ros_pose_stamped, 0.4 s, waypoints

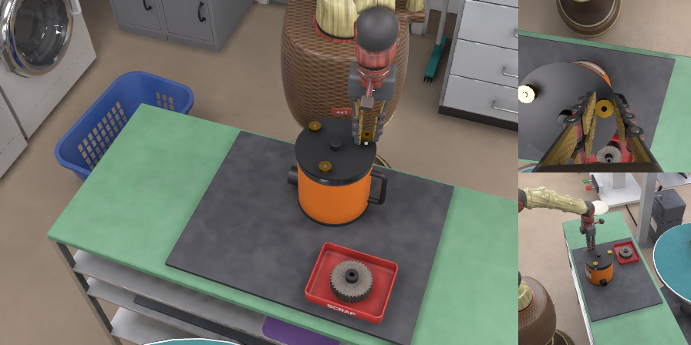R 524 54 1091, 0 0 -100, 10 99 0, 25. Base. Camera 1472 -16 2124, -62 -12 -78, -10 99 -7
pose: {position: {x: 0.5239, y: 0.0539, z: 1.0915}, orientation: {x: -0.052, y: -0.999, z: -0.001, w: 0.000}}
gripper: {position: 0.0249}
base: {forward: 0.0000, left: 0.0000, turn_left: 0.000}

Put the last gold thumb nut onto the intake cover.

pose: {position: {x: 0.5248, y: 0.0538, z: 1.0821}, orientation: {x: -0.052, y: -0.999, z: -0.001, w: 0.000}}
gripper: {position: 0.0165}
